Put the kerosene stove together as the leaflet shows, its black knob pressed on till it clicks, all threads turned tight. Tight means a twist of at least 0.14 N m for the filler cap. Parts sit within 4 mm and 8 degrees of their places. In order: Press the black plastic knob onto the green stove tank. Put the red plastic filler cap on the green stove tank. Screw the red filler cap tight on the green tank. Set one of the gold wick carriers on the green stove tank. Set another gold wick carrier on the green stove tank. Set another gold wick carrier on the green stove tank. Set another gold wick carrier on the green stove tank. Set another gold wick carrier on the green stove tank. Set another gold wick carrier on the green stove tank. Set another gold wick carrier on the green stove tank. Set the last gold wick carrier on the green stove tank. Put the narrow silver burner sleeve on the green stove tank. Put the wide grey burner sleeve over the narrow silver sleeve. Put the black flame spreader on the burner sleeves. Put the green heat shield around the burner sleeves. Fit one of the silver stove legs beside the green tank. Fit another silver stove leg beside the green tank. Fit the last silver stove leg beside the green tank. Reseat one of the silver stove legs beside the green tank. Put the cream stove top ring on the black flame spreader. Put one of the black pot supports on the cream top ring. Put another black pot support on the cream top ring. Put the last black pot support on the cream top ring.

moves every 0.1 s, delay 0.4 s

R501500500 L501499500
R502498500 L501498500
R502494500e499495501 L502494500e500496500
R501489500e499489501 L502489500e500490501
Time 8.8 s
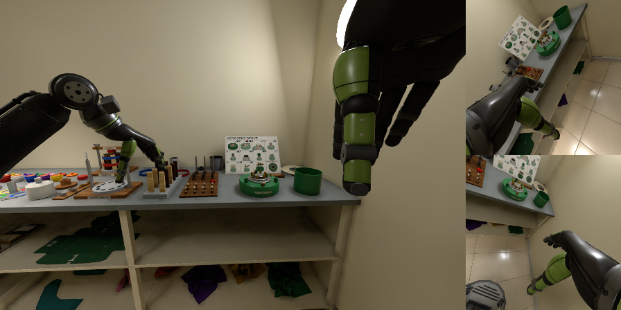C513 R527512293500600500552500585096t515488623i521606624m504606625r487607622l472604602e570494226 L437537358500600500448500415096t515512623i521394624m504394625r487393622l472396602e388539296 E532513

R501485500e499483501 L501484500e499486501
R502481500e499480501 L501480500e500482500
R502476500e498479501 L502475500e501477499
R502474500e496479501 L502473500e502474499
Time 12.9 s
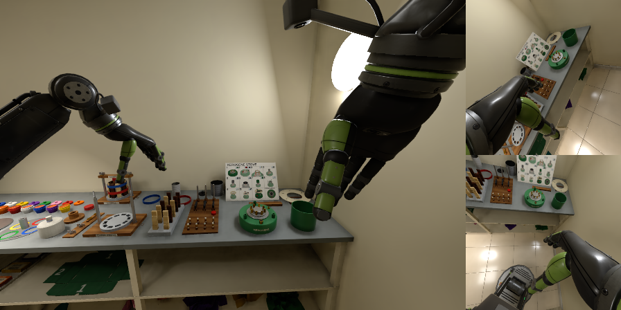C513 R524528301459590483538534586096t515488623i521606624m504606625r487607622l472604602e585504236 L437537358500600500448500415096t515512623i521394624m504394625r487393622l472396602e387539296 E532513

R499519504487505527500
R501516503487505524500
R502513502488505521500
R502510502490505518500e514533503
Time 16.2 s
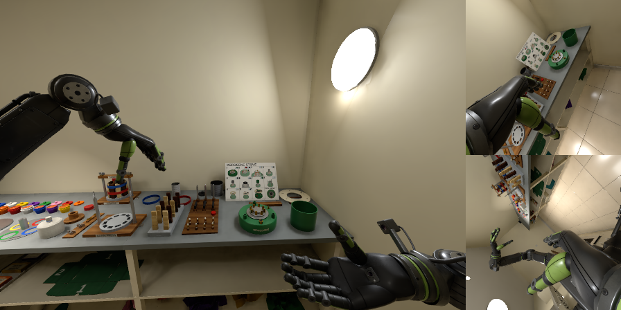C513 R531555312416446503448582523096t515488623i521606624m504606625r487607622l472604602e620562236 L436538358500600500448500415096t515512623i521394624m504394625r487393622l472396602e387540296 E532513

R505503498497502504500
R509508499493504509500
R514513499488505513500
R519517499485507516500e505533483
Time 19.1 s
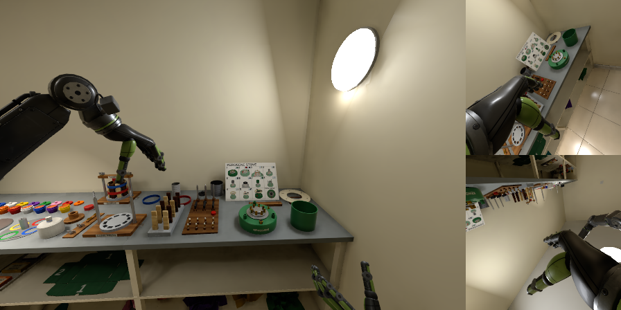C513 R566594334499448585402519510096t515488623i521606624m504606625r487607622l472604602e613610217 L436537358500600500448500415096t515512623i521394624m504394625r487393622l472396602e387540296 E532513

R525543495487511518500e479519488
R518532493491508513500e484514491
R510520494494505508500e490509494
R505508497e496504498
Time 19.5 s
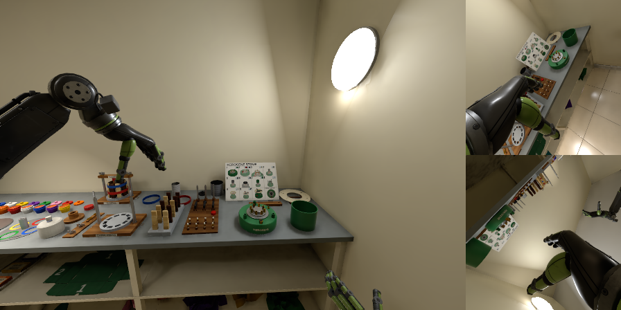C513 R583618339532482593405487530096t515488623i521606624m504606625r487607622l472604602e603624212 L436537358500600500448500415096t515512623i521394624m504394625r487393622l472396602e387539296 E532513

R501500499500501501500e499501500
hold
hold
hold
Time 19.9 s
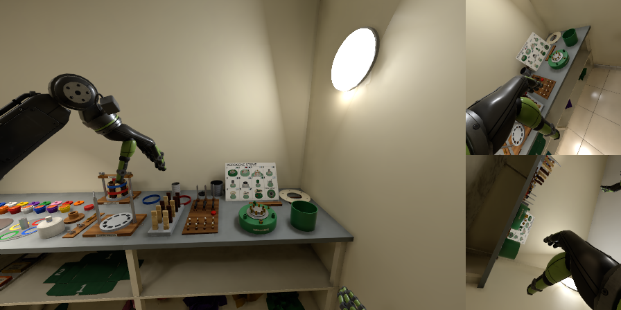C513 R591634337545504589414474544096t515488623i521606624m504606625r487607622l472604602e596630208 L436537358500600500448500415096t515512623i521394624m504394625r487393622l472396602e387539296 E532513

hold
hold
hold
R500499499
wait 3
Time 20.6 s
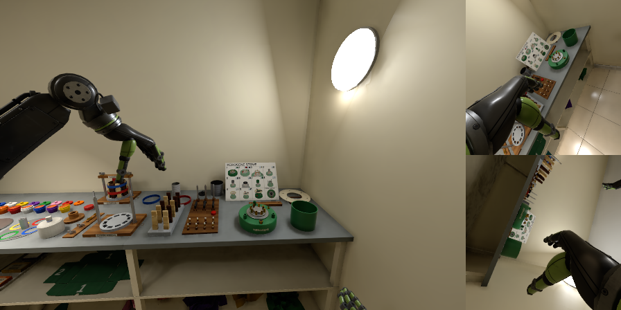C513 R592634337545505589415473545096t515488623i521606624m504606625r487607622l472604602e596630208 L436537358500600500448500415096t515512623i521394624m504394625r487393622l472396602e387539296 E532513

R502502498499501501500
R506510496497503504500
R511524492494506509500
R517541486490509515500
R522555478487513520500
R524569467484517524500
R523583453482521528500
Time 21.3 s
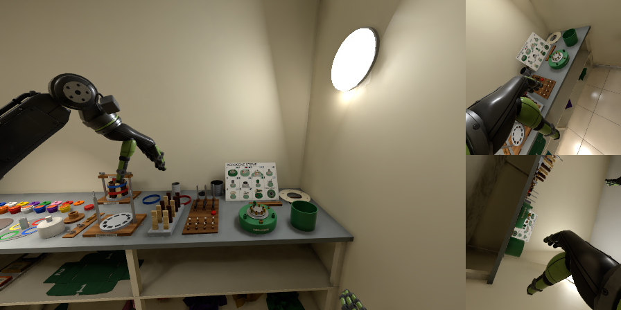C513 R593638336548510587418471548096t515488623i521606624m504606625r487607622l472604602e595631208 L436537358500600500448500415096t515512623i521394624m504394625r487393622l472396602e387539296 E532513

R520593437480524531500
R514598420478527532500e457512469
R505596408478529531500e457507468
R496592397478531529500e456504468
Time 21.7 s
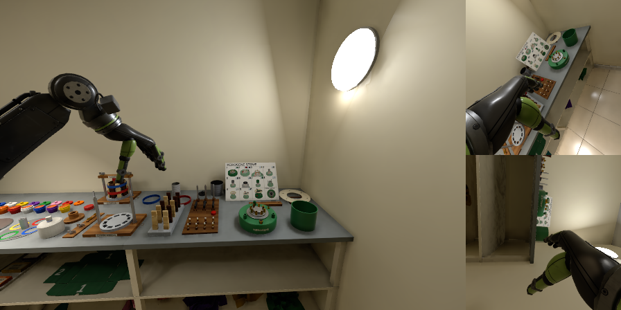C513 R603666324556544570442461571096t515488623i521606624m504606625r487607622l472604602e586637201 L436537358500600500448500415096t515512623i521394624m504394625r487393622l472396602e387539296 E532513

R487580392479531526500e457500470
R480565396481528522500e462497473
R478550407484525517500e468495478
R480535425487520513500e474495483
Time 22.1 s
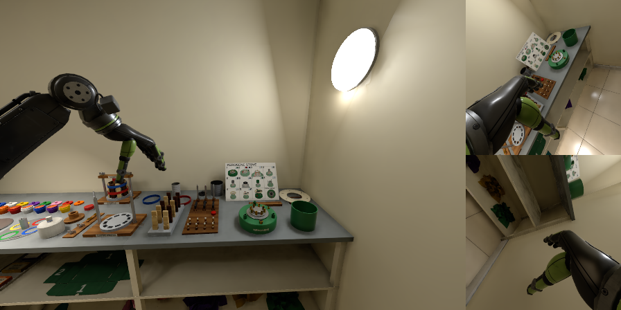C513 R607705292548582532488469594096t515488623i521606624m504606625r487607622l472604602e568642188 L436537358500600500448500415096t515512623i521394624m504394625r487393622l472396602e387539296 E532513

R484523445490514509500e482496489
R491511471494507505500
R498503491
hold
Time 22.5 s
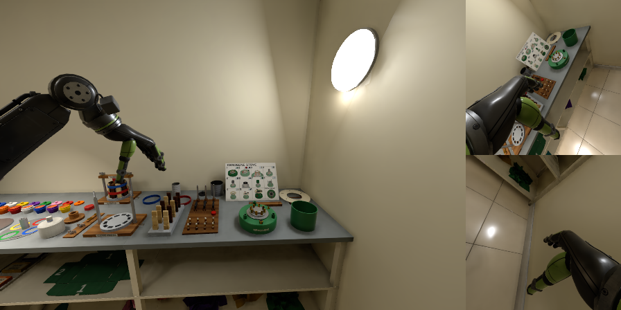C513 R597737242519598488538504592096t515488623i521606624m504606625r487607622l472604602e552641177 L436537358500600500448500415096t515512623i521394624m504394625r487393622l472396602e387540296 E532513

hold
hold
hold
hold
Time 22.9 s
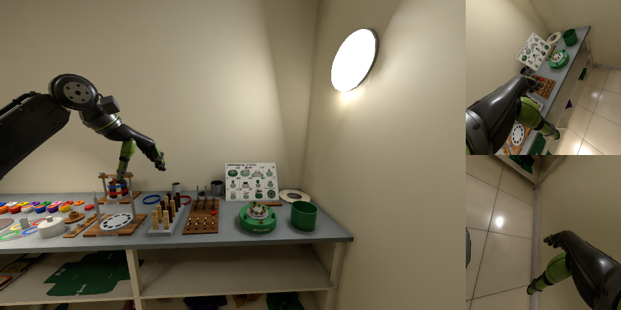C513 R593742231510597480547513588096t515488623i521606624m504606625r487607622l472604602e548640173 L436537358500600500448500415096t515512623i521394624m504394625r487393622l472396602e387540296 E532513

R501501501
hold
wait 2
E512508
E539525
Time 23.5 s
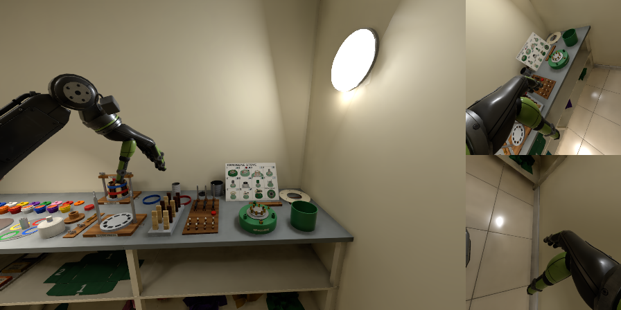C513 R593742231511597480546513588096t515488623i521606624m504606625r487607622l472604602e548640173 L436537358500600500448500415096t515512623i521394624m504394625r487393622l472396602e387540296 E532513

E572547
E599564
E608570
E597562
E567543
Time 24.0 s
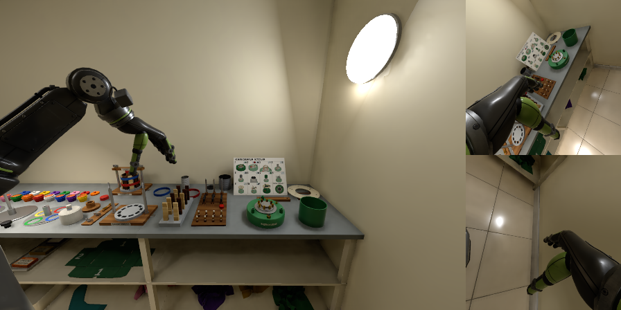C516 R593741222509597479554513583096t515488623i521606624m504606625r487607622l472604602e543639169 L448536363500600500441500420096t515512623i521394624m504394625r487393622l472396602e394539306 E537516

hold
hold
hold
hold
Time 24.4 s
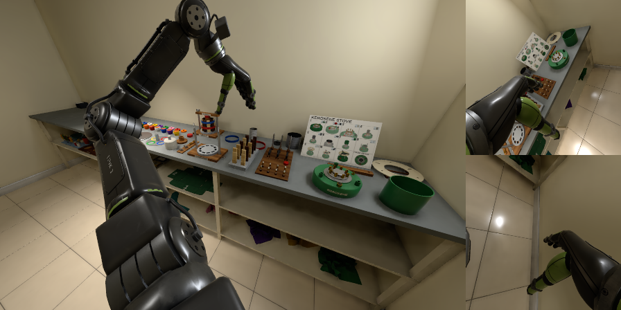C532 R580735184499597477584513553096t515488623i521606624m504606625r487607622l472604602e513633156 L508531372500600500412500452096t515512623i521394624m504394625r487393622l472396602e435533343 E562532

hold
hold
hold
hold
Li501500500r500513502l500503502
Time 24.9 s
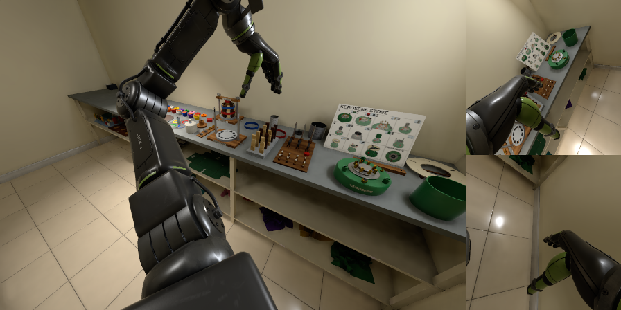C535 R576734177497597478588513546096t515488623i521606624m504606625r487607622l472604602e506632156 L520530371500600500409500460096t515512623i521394624m504394625r487393622l472396602e444532348 E566535

Li502500500m501500500r501546492l502524507
Li502500500m502500500r502561468l506556494
Lr502548450l507560465
Lr502520459l504536454
Ll501508468
Ll500499486
Lr500500494l501499494
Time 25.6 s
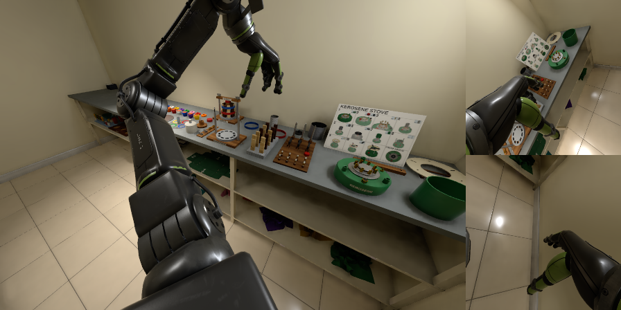C535 R576734177497597478588513546096t515488623i521606624m504606625r487607622l472604602e506632156 L520530371500600500409500460096t515512623i523395624m505394625r488440612l474426609e444532348 E566535

B503501498
Lr500500498 B509503495
Lr500500499 B517506490
B526509486
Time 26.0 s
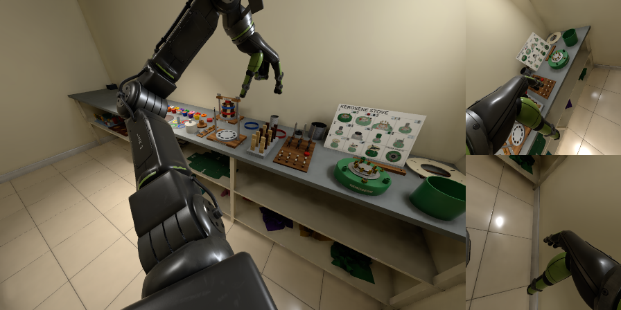C535 R576734177497597478588513546096t515488623i521606624m504606625r487607622l472604602e506632156 L520530371500600500409500460096t515512623i523394624m506394625r490460571l478461563e444532348 E566535

B534512481
B542514477
B548516473
B553517471
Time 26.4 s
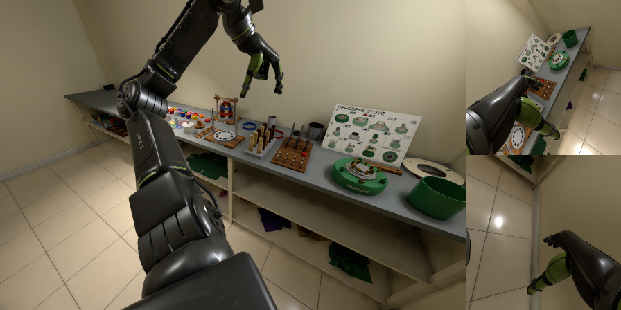C535 R577734178498597478588512546096t515488623i521606624m504606625r487607622l472604602e508632157 L520530371500600500409500460096t515512623i523394624m506394625r490460567l479461559e446532349 E566535

B557519468
B561520466
B564520464
B565520464
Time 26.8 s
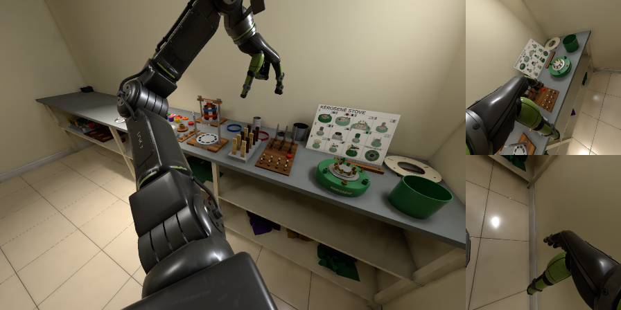C535 R577734178497597478588513546096t515488623i521606624m504606625r487607622l472604602e507632156 L520530371500600500409500460096t515512623i523394624m506394625r490460566l479461559e445532348 E566535

B566521463
B565521464
B564521465
B560519467
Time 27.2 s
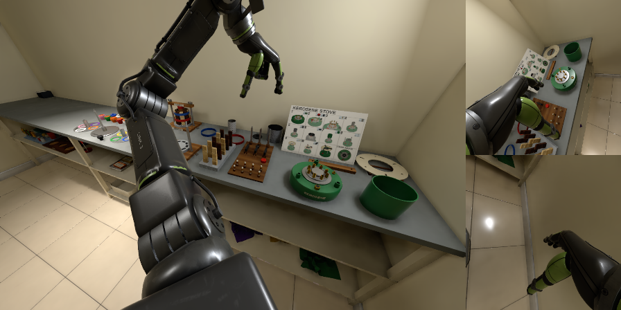C535 R576734177498597477588513546096t515488623i521606624m504606625r487607622l472604602e507632156 L520530371500600500409500460096t515512623i523394624m506394625r490460566l479461559e445532348 E566535

B557518468
B552517471
B547516473
B540513477
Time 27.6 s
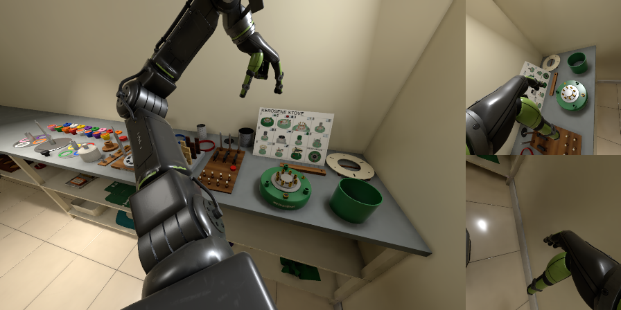C535 R576734177497597477588513546096t515488623i521606624m504606625r487607622l472604602e508632158 L520530371500600500409500460096t515512623i523394624m506394625r490460566l479461559e448532351 E566535

B533511481
B525509486
B517506490
B509503495
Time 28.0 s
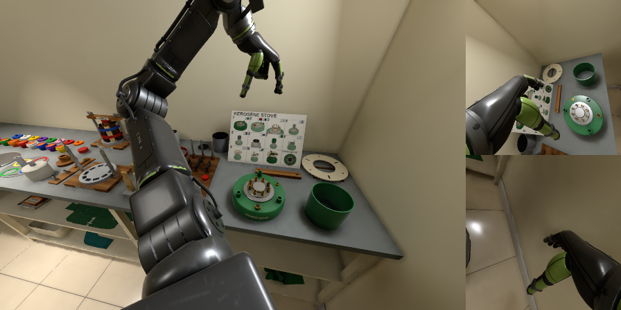C535 R576735177497597477588513546096t515488623i521606624m504606625r487607622l472604602e506632155 L520530371499600500409499460096t515512623i523394624m506394625r490460566l479461559e444532347 E566535

hold
hold
hold
hold
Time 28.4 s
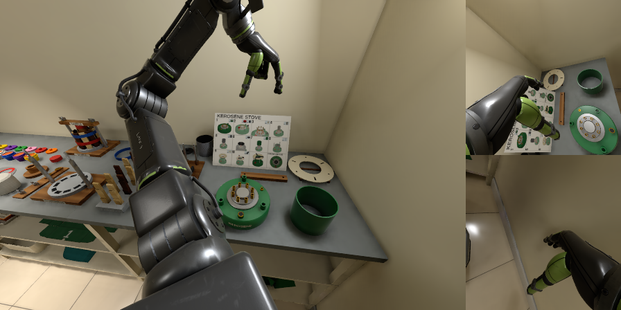C536 R575735176497597477588513546096t515488623i521606624m504606625r487607622l472604602e506632155 L520530370499600500409499460096t515512623i523394624m506394625r490460566l479461559e444532348 E566535

hold
hold
hold
hold
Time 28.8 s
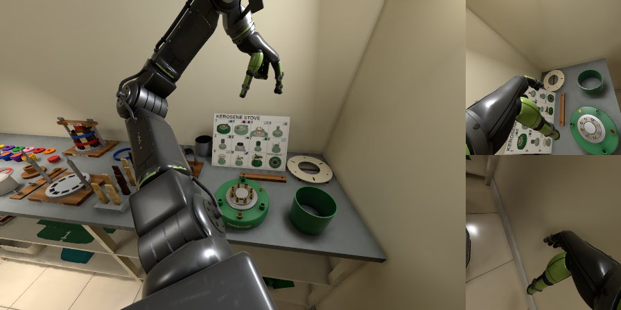C535 R576734177498597478588513546096t515488623i521606624m504606625r487607622l472604602e507632156 L520530371500600500409500460096t515512623i523394624m506394625r490460566l479461559e445532348 E566535

hold
L514506502500501498500t500489501i500515501m500512500
L529515506499502495500
L538526513498500492500t500486501i501512500m500512500
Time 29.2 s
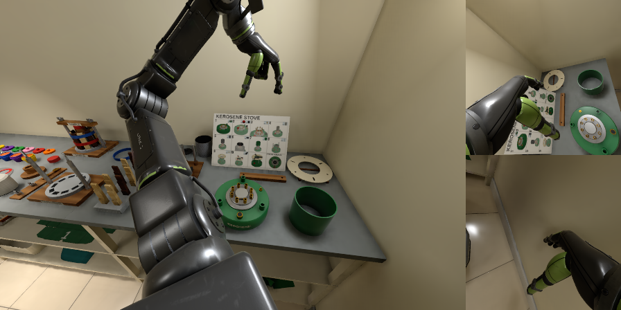C535 R576734177497597477588513546096t515488623i521606624m504606625r487607622l472604602e506632156 L520530371500600500409500460096t515512623i523394624m506394625r490460566l479461559e444532348 E566535

L540533519497497491500t500488500i501511500m500512500
L533541526496492490500t500488500i500510500m500512500
L520544531495487491500t500490500i500505500m500510500
L507541529496484493500t500496500i500503500e522573517
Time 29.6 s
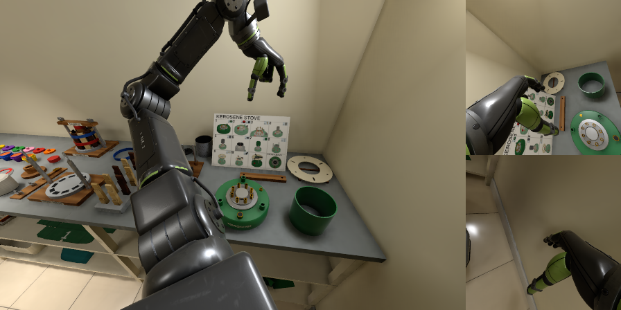C535 R576734177498597478588513546096t515488623i521606624m504606625r487607622l472604602e507632156 L524532372502600500408502461089t515506624i523404626m506401625r490460566l479461559e446534350 E566535

L498537526497482495500t500501500i500501500m501500500e529577512
L491537526497479497500t500491499i499507499m500505499r500499498l500500499
L480541526498475499500t500499500i500501500m500501500r500499500l500500501
L469544525499472501500t500499500l500500501
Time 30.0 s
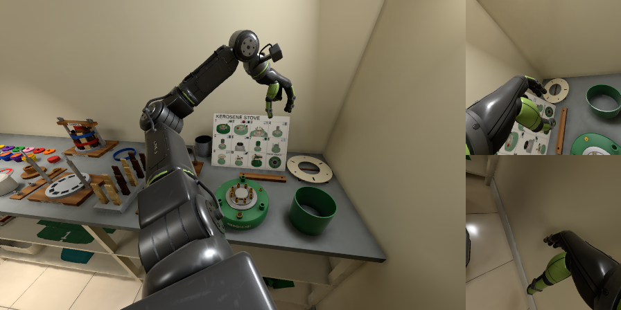C535 R576734177497597477588513546096t515488623i521606624m504606625r487607622l472604602e506632156 L539550383517598494414512451057t515489624i524418625m506417625r490460566l479461559e450549356 E566535

L461544522499471503500r500500501
L455542518500472505500
L451541512500473507500
L448541507500473508500
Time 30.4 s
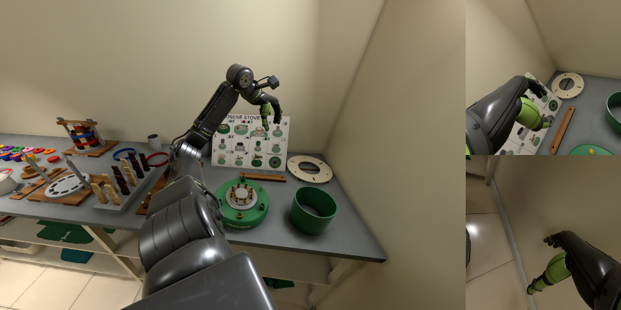C535 R576734177497597477588513546096t515488623i521606624m504606625r487607622l472604602e506632155 L536567395525597497434515426047t515484624i523423625m506421625r490460565l479461559e460580357 E566535

L445538504499473508500
L443534502499474507500
L440531502498475507500
L439528503497475506500e482513478
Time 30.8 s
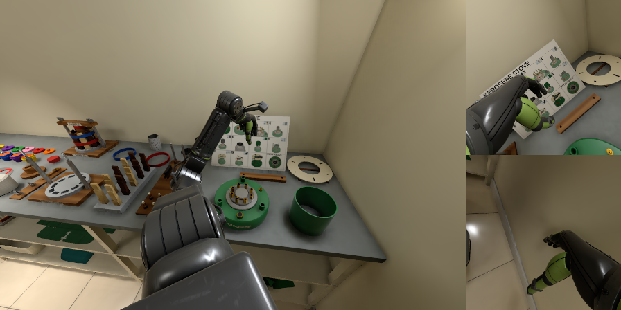C535 R576734177497597478588513546096t515488623i521606624m504606625r487607622l472604602e506632155 L517586403520598506469512406051t515486624i524420625m506420625r490460566l479461560e458598349 E566535

L438525504497473504500e483509481
L437522505497473503500
L436519506496473502500
L437516508496473502500
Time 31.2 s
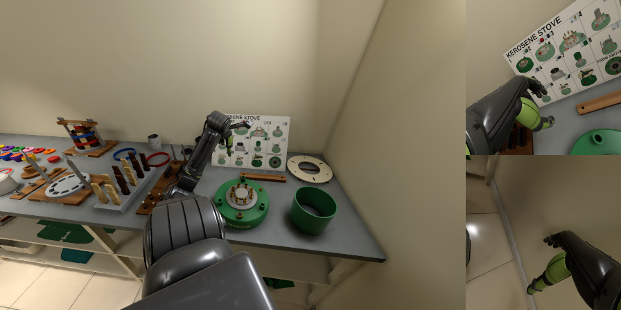C535 R576734177497597478588513546096t515488623i521606624m504606625r487607622l472604602e506632156 L492602406508599510506509401051t515486624i524420626m506420625r490460566l479461560e452610338 E566535

L442514508496474501500
L449511508497477501500
L457508507498480500500
L465505506498484500500
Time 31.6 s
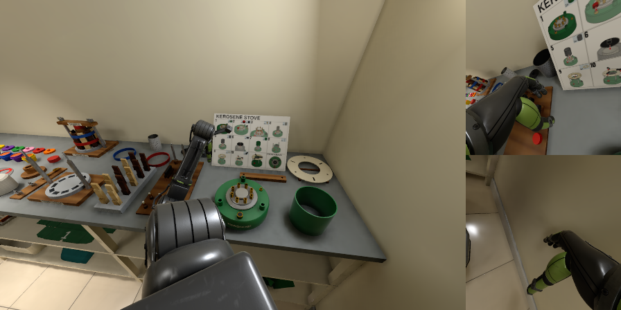C535 R576734177498597478588513546096t515488623i521606624m504606625r487607622l472604602e506632156 L465612409501600507544506410051t515486624i524420626m506420625r490460566l479461560e447613331 E566535

L472504505498487500500
L480504503499491500500
L487506502500494500500
L493506501500496501500
